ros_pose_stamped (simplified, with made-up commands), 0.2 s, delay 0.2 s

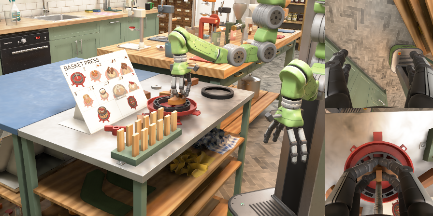R 534 -134 111, -7 9 -99, 79 62 0, 0, tips 18 -7 146, 18 6 146, -18 13 148, -18 -13 148. L 403 428 91, 0 0 -100, 0 -100 0, 126, tips 18 74 147, 18 -74 147, -18 -74 147, -18 74 147. Base. Camera 1152 1295 630, -32 -88 -36, -94 33 2
right_pose: {position: {x: 0.5337, y: -0.1343, z: 0.1111}, orientation: {x: -0.436, y: -0.898, z: -0.025, w: 0.054}}
right_gripper: {position: 0.0000}
right_thumb: {thumb_x: 0.0184, thumb_y: -0.0072, thumb_z: 0.1461}
right_index: {index_x: 0.0184, index_y: 0.0060, index_z: 0.1460}
right_middle: {middle_x: -0.0184, middle_y: 0.0131, middle_z: 0.1477}
right_ring: {ring_x: -0.0184, ring_y: -0.0128, ring_z: 0.1476}
left_pose: {position: {x: 0.4033, y: 0.4281, z: 0.0910}, orientation: {x: 1.000, y: 0.000, z: -0.001, w: 0.001}}
left_gripper: {position: 0.1261}
left_thumb: {thumb_x: 0.0184, thumb_y: 0.0740, thumb_z: 0.1466}
left_index: {index_x: 0.0184, index_y: -0.0741, index_z: 0.1465}
left_middle: {middle_x: -0.0184, middle_y: -0.0741, middle_z: 0.1465}
left_ring: {ring_x: -0.0184, ring_y: 0.0741, ring_z: 0.1465}
base: {forward: 0.0000, left: 0.0000, turn_left: 0.000}

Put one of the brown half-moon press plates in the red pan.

right_pose: {position: {x: 0.5345, y: -0.1357, z: 0.1099}, orientation: {x: -0.435, y: -0.899, z: -0.025, w: 0.053}}
right_gripper: {position: 0.0002}
right_thumb: {thumb_x: 0.0184, thumb_y: -0.0049, thumb_z: 0.1456}
right_index: {index_x: 0.0184, index_y: 0.0030, index_z: 0.1448}
right_middle: {middle_x: -0.0184, middle_y: 0.0047, middle_z: 0.1449}
right_ring: {ring_x: -0.0184, ring_y: -0.0050, ring_z: 0.1450}
left_pose: {position: {x: 0.4033, y: 0.4282, z: 0.0909}, orientation: {x: 1.000, y: 0.000, z: -0.001, w: 0.000}}
base: {forward: 0.0000, left: 0.0003, turn_left: 0.000}
